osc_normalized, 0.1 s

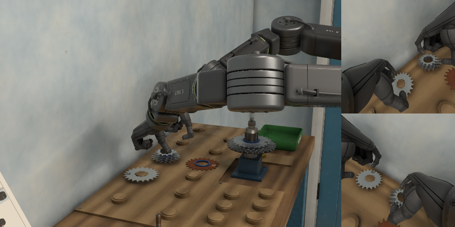R 613 40 75, 0 26 -97, 100 -2 -1, 30, tips 13 10 91, 13 69 91, 5 37 63, -9 33 55, -18 33 50. L 626 144 75, -6 -26 -96, -98 22 0, 30, tips 13 -10 91, 13 -68 91, 5 -37 62, -8 -34 55, -18 -33 50. Base. Camera 155 1147 498, 37 -88 -28, -92 -39 -1

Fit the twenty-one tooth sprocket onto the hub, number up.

[0.061, 0.073, -0.004, 0.000, 0.000, 0.000, 0.25, 0.000, 0.000, 0.000, 0.000, 0.000, 0.000, 0.000, 0.000, 0.000, 0.000, 0.000, 0.000, 0.000, 0.000, 0.000, 0.063, 0.072, -0.008, 0.000, 0.000, 0.000, 0.25, 0.000, 0.000, 0.000, 0.000, 0.000, 0.000, 0.000, 0.000, 0.000, 0.000, 0.000, 0.000, 0.000, 0.000, 0.000, 0.000, 0.000, 0.000]
